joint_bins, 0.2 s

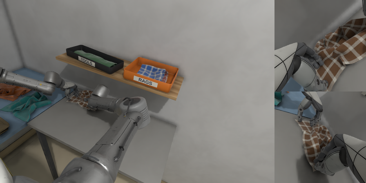R joints 84 19 -99 74 60 -30 49, 720 139 35, 1 4 -100, 69 72 3, 0, tips 17 44 134, 25 55 136, 6 56 137, -11 51 132. L joints 64 64 -90 90 44 -31 62, 746 346 17, 4 -1 -100, -99 16 -4, 42, tips 14 -22 134, 25 -80 135, 6 -80 135, -12 -81 131. Torso joints 700. Base. Camera 62 -352 752, 78 25 -57, 38 -91 13

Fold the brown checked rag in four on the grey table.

128 128 128 127 129 128 127 0 128 128 128 128 128 128 128 128 128 128 128 128 128 128 128 128 128 128 128 105 128 128 128 128 128 128 128 128 128 128 128 128 128 128 128 128
